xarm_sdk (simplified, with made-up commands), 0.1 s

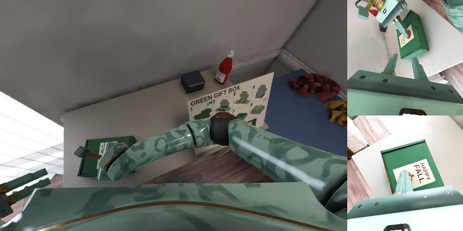R 254 256 76, 18 59 -79, 98 -6 18, 0. L 191 389 150, 59 -61 -53, -44 31 -84, 40. Base. Camera 149 -2 585, 50 -1 -87, -2 -100 0
right.set_servo_cartesian([254.0, 256.4, 76.1, 167.3, -36.4, 94.1])
right.set_gripper_position(0)
left.set_servo_cartesian([190.7, 388.5, 150.0, -122.1, -5.2, -133.0])
left.set_gripper_position(308)
base.move(0.0, 0.0, 0.0)

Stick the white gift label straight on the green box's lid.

right.set_servo_cartesian([256.7, 255.2, 83.9, 167.6, -35.5, 94.0])
left.set_servo_cartesian([190.9, 388.9, 149.9, -122.1, -5.3, -133.0])
base.move(0.0, 0.1, 0.0)
